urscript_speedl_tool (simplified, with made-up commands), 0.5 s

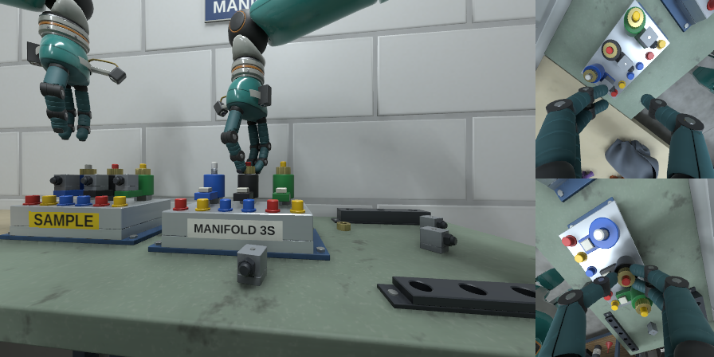R -38 -24 325, -1 100 0, 50 1 87, 16, tips 0 -17 145, 12 15 146, -12 17 146. L -357 -89 318, 0 100 1, 55 0 -83, 45, tips 0 31 145, 12 -31 147, -12 -31 146. Base. Head 6 0. Camera 104, 0 0 100, 100 0 0

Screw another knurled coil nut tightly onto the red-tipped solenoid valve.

right: speedl(in_tool([0.004, 0.004, 0.000, -0.01, 0.01, 1.99]), a=5)
right: rq_move(251)
right: set_thumb([0.000, -0.019, 0.008])
right: set_index([0.000, 0.014, 0.005])
right: set_middle([0.000, 0.016, 0.005])
left: speedl(in_tool([0.000, 0.000, 0.000, 0.00, 0.00, 0.00]), a=5)
left: rq_move(163)
left: set_thumb([0.000, 0.000, 0.000])
left: set_index([0.000, 0.000, 0.000])
left: set_middle([0.000, 0.000, 0.000])
set_base([0.000, 0.000, 0.000])
set_head([0.00, 0.00])
